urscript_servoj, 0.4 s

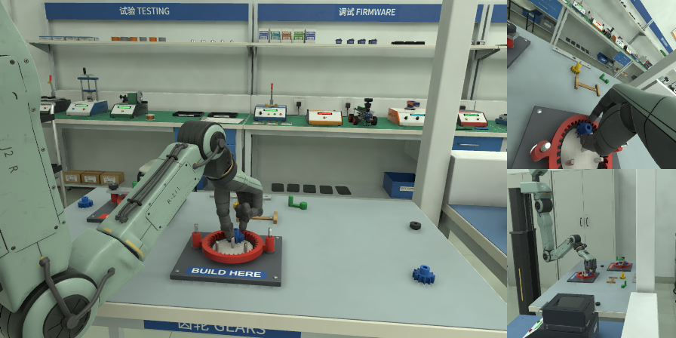R joints 28 -1 125 -2 -86 -1, 493 -205 50, 0 -4 -100, 88 -47 2, 16, tips 19 32 149, 20 81 150, 8 52 89, -14 49 79. Torso joints 613. Base. Camera -249 -301 415, 96 8 -29, 8 -100 2
servoj([0.4857, -0.0199, 2.1797, -0.0279, -1.4975, -0.0200])
rq_move(220)
set_thumb([0.019, 0.032, 0.149])
set_index([0.020, 0.081, 0.150])
set_middle([0.008, 0.052, 0.089])
set_ring([-0.014, 0.049, 0.079])
set_torso([0.613])
set_base([0.000, 0.000, 0.0000])

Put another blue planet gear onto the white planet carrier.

servoj([0.4773, -0.0077, 2.2024, -0.0333, -1.5324, -0.0143])
rq_move(222)
set_thumb([0.020, 0.031, 0.149])
set_middle([0.008, 0.052, 0.090])
set_base([0.000, 0.000, 0.0003])
